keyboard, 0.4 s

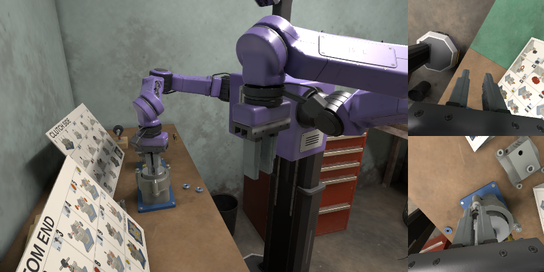R -166 381 731, 0 100 0, -100 0 9, 11. L 97 216 418, 0 100 0, -82 0 -57, 26. Base. Camera 534, 0 34 94, 100 1 0

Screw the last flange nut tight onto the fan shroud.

R> f17 s1 x11
